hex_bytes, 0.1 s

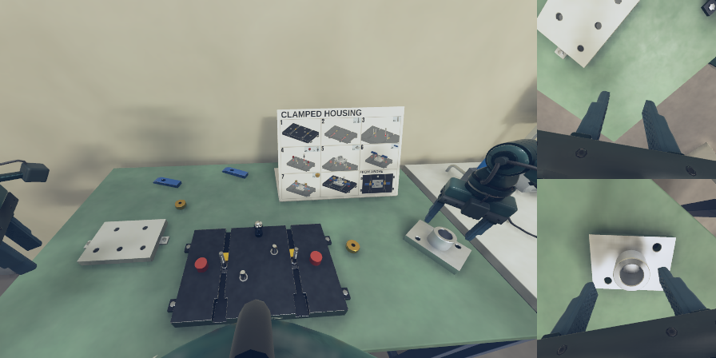R 458 415 313, -1 100 1, 79 1 -61, 76. L -418 322 182, 0 100 -1, 56 -1 -83, 42. Base. Head -3 40. Camera 503, 0 64 77, 100 0 0

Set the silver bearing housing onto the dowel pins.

8008098918008008004F27FD7FD8018008008009E9800800800800800
